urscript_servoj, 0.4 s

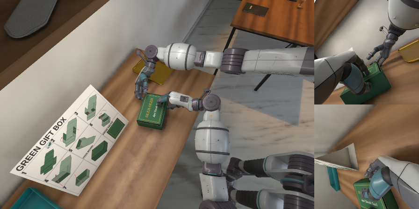R joints 55 21 -37 44 100 -88 41, 740 -104 85, -54 84 -1, 47 29 -83, 41, tips 22 27 153, 30 88 154, 6 89 155. L joints 30 9 -65 103 -46 -88 76, 597 -106 71, 55 15 -82, -79 -21 -57, 28, tips 22 -33 153, 30 -80 154, 6 -82 154. Torso joints 563. Base. Camera 415 285 830, 26 -43 -87, -89 -46 -3
servoj([0.9566, 0.3738, -0.6381, 0.7742, 1.7384, -1.5301, 0.7209]) # right
rq_move(168) # right
set_thumb([0.022, 0.027, 0.153]) # right
set_index([0.030, 0.088, 0.154]) # right
set_middle([0.006, 0.089, 0.155]) # right
servoj([0.5293, 0.1648, -1.1304, 1.7940, -0.8102, -1.5383, 1.3213]) # left
rq_move(195) # left
set_thumb([0.022, -0.033, 0.153]) # left
set_index([0.030, -0.080, 0.154]) # left
set_middle([0.006, -0.082, 0.154]) # left
set_torso([0.563])
set_base([0.000, 0.000, 0.0000])

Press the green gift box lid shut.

servoj([0.9606, 0.3708, -0.6387, 0.7643, 1.7389, -1.5336, 0.7175]) # right
rq_move(170) # right
set_thumb([0.022, 0.028, 0.153]) # right
set_index([0.030, 0.089, 0.154]) # right
set_middle([0.007, 0.086, 0.154]) # right
servoj([0.5239, 0.1636, -1.1307, 1.7710, -0.8152, -1.5218, 1.3391]) # left
rq_move(227) # left
set_thumb([0.021, -0.037, 0.152]) # left
set_index([0.030, -0.077, 0.153]) # left
set_middle([0.006, -0.081, 0.154]) # left
set_base([0.000, 0.000, 0.0001])
